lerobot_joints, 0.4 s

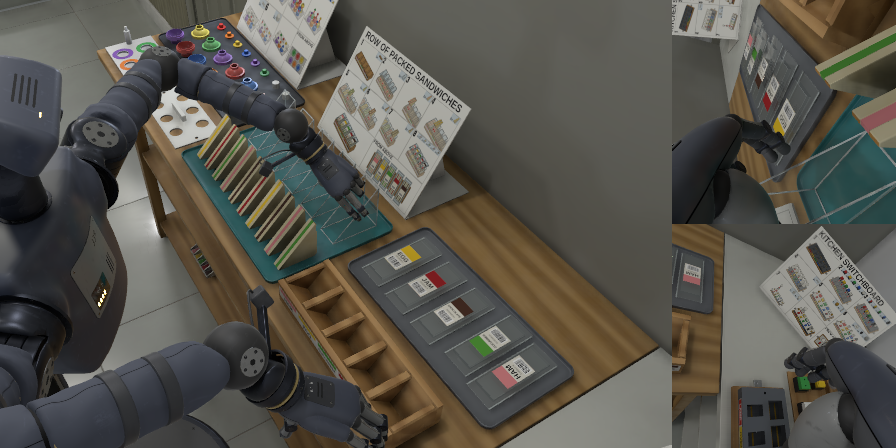R joints -15 131 24 121 96 -49 55, 492 -275 303, 0 0 -100, 100 0 0, 96, tips 15 -12 123, 21 106 124, 4 106 125, -13 107 122, -28 104 102. L joints 59 82 -74 107 83 -31 -46, 536 391 87, 44 25 -86, -50 87 0, 73, tips 15 -3 124, 24 -90 126, 6 -91 125, -10 -40 67, -21 -39 60. Torso joints 700. Base. Camera 492 -704 1111, 1 71 -71, 100 -1 0
{"right_j1.pos": -15.0, "right_j2.pos": 130.8, "right_j3.pos": 23.9, "right_j4.pos": 120.7, "right_j5.pos": 95.7, "right_j6.pos": -48.5, "right_j7.pos": 55.0, "right_grip.pos": 100, "right_thumb_x.pos": 14.9, "right_thumb_y.pos": -12.0, "right_thumb_z.pos": 123.1, "right_index_x.pos": 21.1, "right_index_y.pos": 105.6, "right_index_z.pos": 124.2, "right_middle_x.pos": 3.9, "right_middle_y.pos": 106.3, "right_middle_z.pos": 125.3, "right_ring_x.pos": -12.5, "right_ring_y.pos": 106.7, "right_ring_z.pos": 121.6, "right_little_x.pos": -28.1, "right_little_y.pos": 104.4, "right_little_z.pos": 102.2, "left_j1.pos": 59.0, "left_j2.pos": 82.2, "left_j3.pos": -73.5, "left_j4.pos": 107.1, "left_j5.pos": 83.1, "left_j6.pos": -31.3, "left_j7.pos": -45.9, "left_grip.pos": 76, "left_thumb_x.pos": 15.4, "left_thumb_y.pos": -2.7, "left_thumb_z.pos": 124.3, "left_index_x.pos": 23.8, "left_index_y.pos": -90.2, "left_index_z.pos": 125.6, "left_middle_x.pos": 5.8, "left_middle_y.pos": -91.0, "left_middle_z.pos": 125.3, "left_ring_x.pos": -9.7, "left_ring_y.pos": -40.3, "left_ring_z.pos": 66.5, "left_little_x.pos": -21.4, "left_little_y.pos": -39.1, "left_little_z.pos": 59.7, "t1.pos": 700.4, "forward.pos": 0.0, "left.pos": 0.0, "turn_left.pos": 0.0}

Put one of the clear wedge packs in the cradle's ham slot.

{"right_j1.pos": -15.0, "right_j2.pos": 130.7, "right_j3.pos": 23.9, "right_j4.pos": 120.7, "right_j5.pos": 95.7, "right_j6.pos": -48.5, "right_j7.pos": 55.0, "right_grip.pos": 100, "right_thumb_x.pos": 14.9, "right_thumb_y.pos": -12.0, "right_thumb_z.pos": 123.1, "right_index_x.pos": 21.1, "right_index_y.pos": 105.6, "right_index_z.pos": 124.2, "right_middle_x.pos": 3.9, "right_middle_y.pos": 106.3, "right_middle_z.pos": 125.3, "right_ring_x.pos": -12.6, "right_ring_y.pos": 106.7, "right_ring_z.pos": 121.6, "right_little_x.pos": -28.2, "right_little_y.pos": 104.3, "right_little_z.pos": 102.2, "left_j1.pos": 56.5, "left_j2.pos": 80.2, "left_j3.pos": -74.7, "left_j4.pos": 104.0, "left_j5.pos": 82.7, "left_j6.pos": -27.8, "left_j7.pos": -47.7, "left_grip.pos": 59, "left_thumb_x.pos": 15.5, "left_thumb_y.pos": -12.6, "left_thumb_z.pos": 124.3, "left_index_x.pos": 23.8, "left_index_y.pos": -85.0, "left_index_z.pos": 125.7, "left_middle_x.pos": 5.8, "left_middle_y.pos": -84.1, "left_middle_z.pos": 125.4, "left_ring_x.pos": -9.7, "left_ring_y.pos": -40.4, "left_ring_z.pos": 66.4, "left_little_x.pos": -21.3, "left_little_y.pos": -38.8, "left_little_z.pos": 59.3, "t1.pos": 700.5, "forward.pos": 0.0, "left.pos": 0.0, "turn_left.pos": 0.0}
